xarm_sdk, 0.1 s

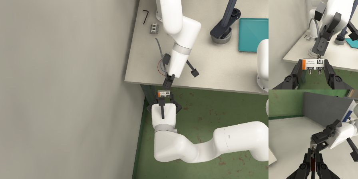R 432 23 201, 78 15 -61, 45 54 71, 10. L 487 47 174, -71 -65 -27, -68 74 0, 54. Camera 700 358 1247, -13 -38 -92, -68 71 -19
right.set_servo_cartesian([432.2, 23.1, 201.5, 130.7, 20.6, 117.5])
right.set_gripper_position(100)
left.set_servo_cartesian([486.9, 46.7, 173.7, 179.4, -74.6, -136.8])
left.set_gripper_position(514)

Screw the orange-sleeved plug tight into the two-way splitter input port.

right.set_servo_cartesian([433.8, 23.0, 201.6, 139.3, 0.9, 98.1])
right.set_gripper_position(0)
left.set_servo_cartesian([487.0, 47.0, 173.7, 179.9, -74.3, -137.1])
left.set_gripper_position(427)
